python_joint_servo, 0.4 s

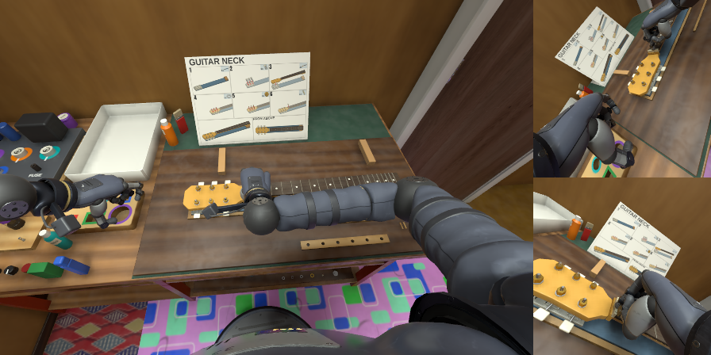R joints 50 24 -89 115 -6 -90 96, 488 -12 936, 34 7 -94, 94 -8 33, 0, tips 21 43 81, 18 44 123, 6 43 74, -10 40 66, -23 39 60. L joints 69 82 -87 123 74 -40 5, 435 283 994, 0 1 -100, -77 63 1, 37, tips 15 -11 113, 15 -82 113, 7 -44 74, -10 -40 66, -22 -39 60. Torso joints 788. Base. Head -9 54. Camera 122 -11 1491, 58 -9 -81, -16 -99 0
right.servo_j([0.873, 0.426, -1.556, 2.003, -0.107, -1.566, 1.669])
right.gripper.move(0.000)
right.move_thumb(0.021, 0.043, 0.081)
right.move_index(0.018, 0.044, 0.123)
right.move_middle(0.006, 0.043, 0.074)
right.move_ring(-0.010, 0.040, 0.066)
right.move_little(-0.023, 0.039, 0.060)
left.servo_j([1.200, 1.433, -1.527, 2.154, 1.286, -0.694, 0.092])
left.gripper.move(0.037)
left.move_thumb(0.015, -0.011, 0.113)
left.move_index(0.015, -0.082, 0.113)
left.move_middle(0.007, -0.044, 0.074)
left.move_ring(-0.010, -0.040, 0.066)
left.move_little(-0.022, -0.039, 0.060)
torso.move(0.788)
base.move(0.000, 0.000, 0.000)
head.move(-0.157, 0.943)

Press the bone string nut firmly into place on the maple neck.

right.servo_j([0.883, 0.427, -1.537, 2.018, -0.079, -1.582, 1.650])
right.move_thumb(0.021, 0.044, 0.080)
right.move_index(0.017, 0.050, 0.125)
right.move_middle(0.006, 0.043, 0.075)
right.move_ring(-0.010, 0.040, 0.067)
left.servo_j([1.199, 1.433, -1.528, 2.153, 1.285, -0.692, 0.093])
left.gripper.move(0.036)
left.move_thumb(0.015, -0.012, 0.112)
left.move_index(0.014, -0.082, 0.113)
left.move_middle(0.007, -0.043, 0.073)
left.move_ring(-0.010, -0.040, 0.065)
left.move_little(-0.021, -0.039, 0.060)
